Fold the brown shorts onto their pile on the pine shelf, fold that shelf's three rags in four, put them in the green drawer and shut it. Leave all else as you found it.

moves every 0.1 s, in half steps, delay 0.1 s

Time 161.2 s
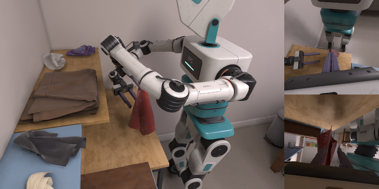C534 R495661462554527420583500556050e509606558 L504614436546584529553500415002e526579368

hold
hold
hold
hold
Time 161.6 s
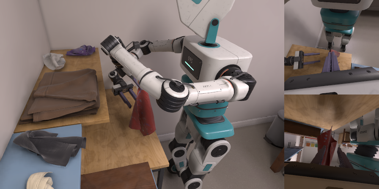C534 R495661462554527420583500556050e509606558 L504614436546584529553500415002e526579368

hold
hold
hold
hold
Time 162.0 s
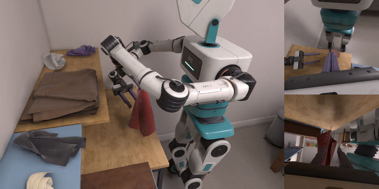C534 R495661462554527420583500556050e509606558 L504614436546584529553500415002e526579368

hold
hold
hold
hold
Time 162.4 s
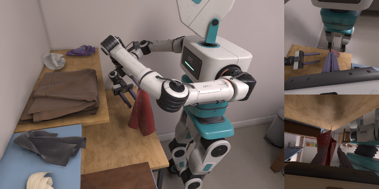C534 R495661462554527420583500556050e509606558 L504614436546584529553500415002e526579368

hold
hold
hold
hold
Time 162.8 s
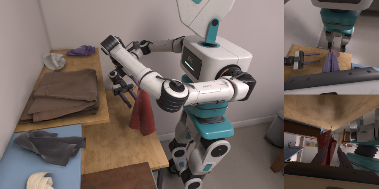C534 R495661462554527420583500556050e509606558 L504614436546584529553500415002e526579368

hold
hold
R510502482500494500495
R522504466500488500490
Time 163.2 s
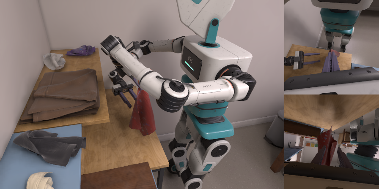C534 R495661462554527420583500556050e509607557 L504614436546584529553500415002e526579368

R527506460500486500500
R526508461500488500493
R526508464500490500500
R527508465500492500500
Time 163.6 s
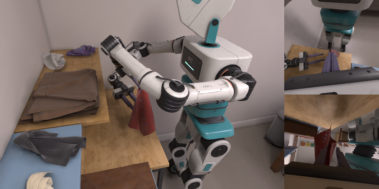C534 R501662453562527426577500564038e505609550 L504614436546584529553500415002e526579368

R529508464e493498481
R530510465e496500486
R529512467502498501500
R531512471502498501497
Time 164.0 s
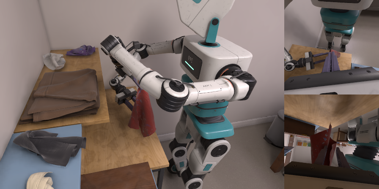C534 R507664445564527428575500566038e504610546 L504614436546584529553500415002e526579368

R519506482500500500497
hold
R500500500
L500500500
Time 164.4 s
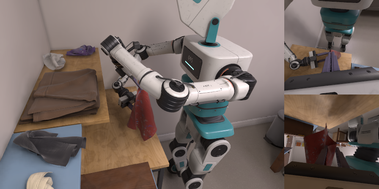C534 R511665442564527429574500567035e504610545 L504614436546584529553500415002e526579368

hold
hold
hold
hold
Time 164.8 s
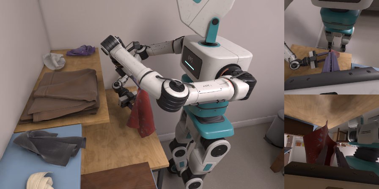C534 R511665442564527429574500567035e504610545 L504614436546584529553500415002e526579368

hold
hold
hold
hold
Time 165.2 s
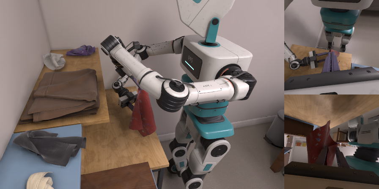C534 R511665442564527429574500567035e504610545 L504614436546584529553500415002e526579368

hold
hold
hold
hold
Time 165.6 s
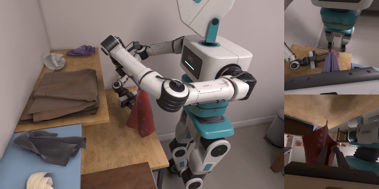C534 R511665442564527429574500567035e504610545 L504614436546584529553500415002e526579368

hold
hold
hold
hold
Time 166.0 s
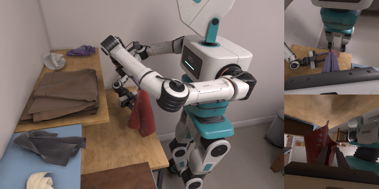C534 R511665442564527429574500567035e504610545 L504614436546584529553500415002e526579368

hold
hold
hold
hold
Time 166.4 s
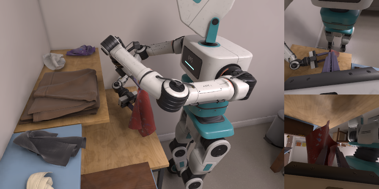C534 R511665442564527429574500567035e504610545 L504614436546584529553500415002e526579368

hold
hold
hold
hold
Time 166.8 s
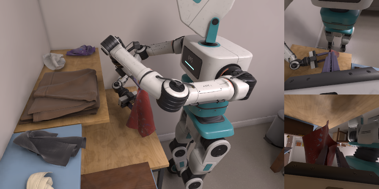C534 R511665442564527429574500567035e504610545 L504614436546584529553500415002e526579368

hold
hold
hold
hold
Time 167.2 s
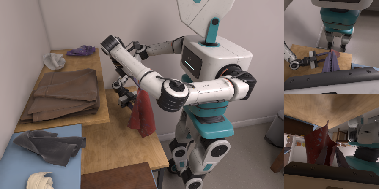C534 R511665442564527429574500567035e504610545 L504614436546584529553500415002e526579368

hold
hold
hold
hold
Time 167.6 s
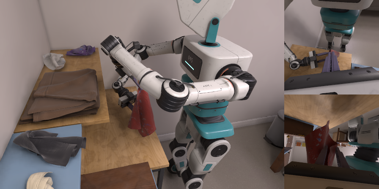C534 R511665442564527429574500567035e504610545 L504614436546584529553500415002e526579368

hold
hold
hold
hold
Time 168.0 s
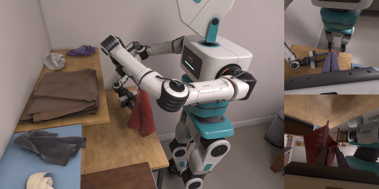C534 R511665442564527429574500567035e504610545 L504614436546584529553500415002e526579368

hold
hold
hold
hold
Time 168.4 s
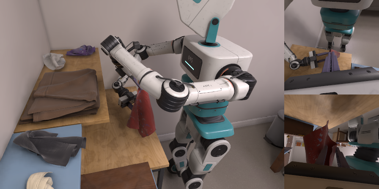C534 R511665442564527429574500567035e504610545 L504614436546584529553500415002e526579368

hold
hold
hold
hold
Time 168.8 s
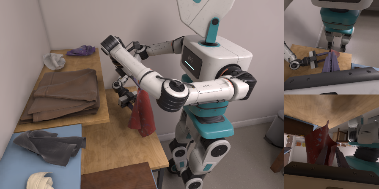C534 R511665442564527429574500567035e504610545 L504614436546584529553500415002e526579368

hold
hold
hold
hold
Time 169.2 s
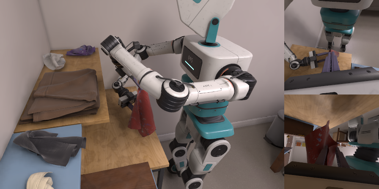C534 R511665442564527429574500567035e504610545 L504614436546584529553500415002e526579368

hold
hold
hold
hold
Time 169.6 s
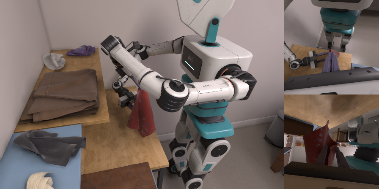C534 R511665442564527429574500567035e504610545 L504614436546584529553500415002e526579368

hold
hold
hold
hold
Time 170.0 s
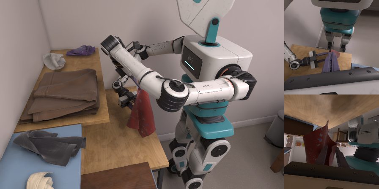C534 R511665442564527429574500567035e504610545 L504614436546584529553500415002e526579368

hold
hold
hold
hold
